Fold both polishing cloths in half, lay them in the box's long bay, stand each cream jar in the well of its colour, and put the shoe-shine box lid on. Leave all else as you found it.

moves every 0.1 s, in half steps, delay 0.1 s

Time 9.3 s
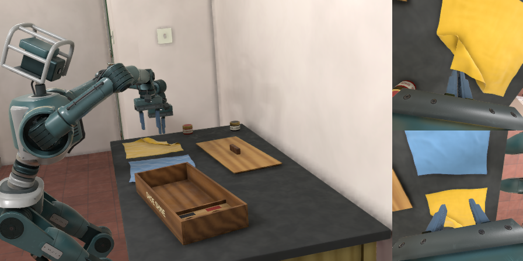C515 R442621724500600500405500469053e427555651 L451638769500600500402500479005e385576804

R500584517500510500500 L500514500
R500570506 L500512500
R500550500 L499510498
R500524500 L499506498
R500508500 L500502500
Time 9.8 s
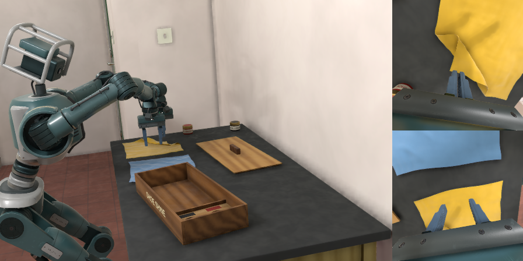C515 R442640729500600500402500479053e429563658 L451642769500600500402500479005e385578804

hold
hold
hold
L502508499
L504524499
L506534498
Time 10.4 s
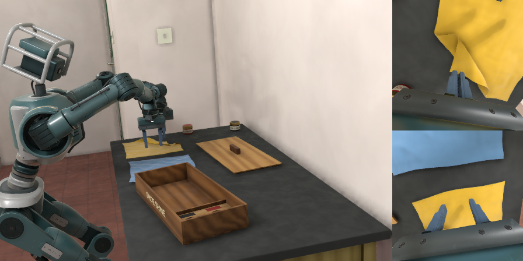C515 R442641729500600500402500479053e429564658 L451643768500600500402500479005e385578804

L506534498
L504526499
L502518499
L501512502500500500497
L501510502
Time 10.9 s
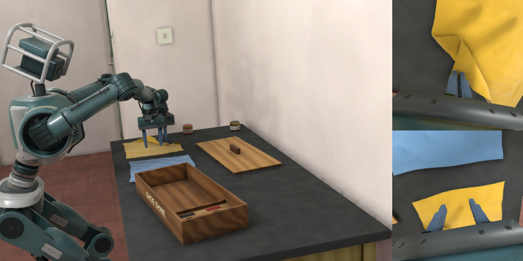C515 R442641729500600500402500479053e429563658 L452649768500600500402500479005e387581804

L500508500500500500505
L500506500
L503506507
L508506521
L512506532501500502497
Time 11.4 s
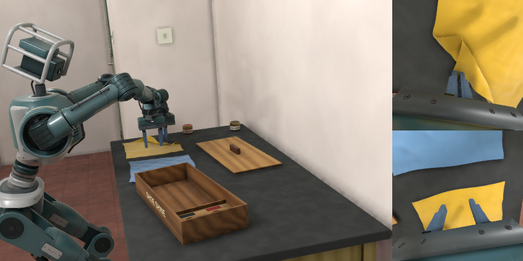C515 R442641728500600500402500479053e429564658 L452649769500600500402500480006e387581804

L514506537
L513506538
L513506538502500499507
L515506539
L515506539
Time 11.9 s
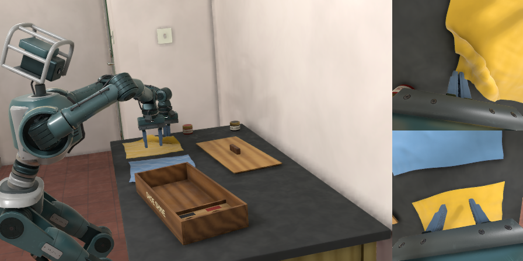C515 R442641729500600500402500479053e429564658 L456649777500600500402500480004e387583804

L514506537
L514508537
L514508537
L513508538
L510508531
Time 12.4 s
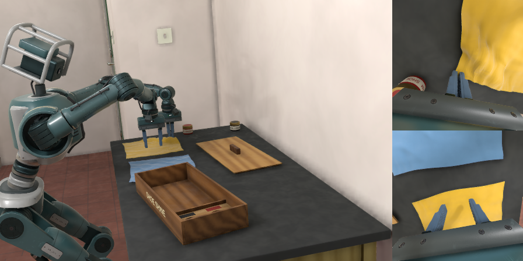C515 R442641728500600500402500479053e429564658 L460649787500600500402500480004e387584804

hold
hold
hold
hold
L498486505500498500506
L492468501500498500518
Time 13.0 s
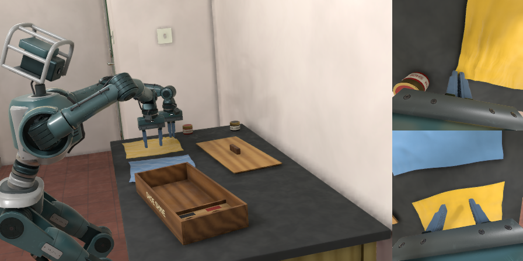C515 R442641729500600500402500479053e429564658 L460649788500600500402500480004e388585804

L470460488
L443468479503500501521
L423482474
L416496470500500500516e442490533
L416502472
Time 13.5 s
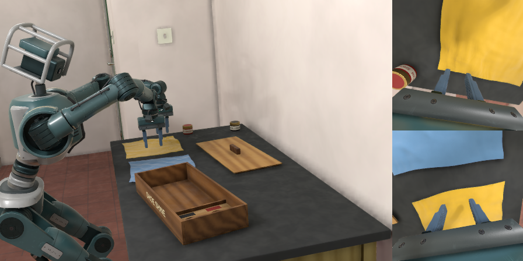C515 R442641729500600500402500479053e429564658 L447642784500600501402500479040e379581809

L425502473498500501508
L443502479
L460502485
L480502493
L493500498
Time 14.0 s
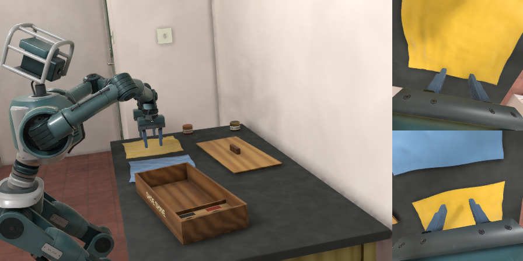C515 R442641729500600500402500479053e429564658 L432642778501600500402501479053e367581815

hold
hold
R500504500 L502504499
R501518497500502500500 L504518499
R500536494500504500500 L506534498500504500500
R500542494500504500500 L506540498
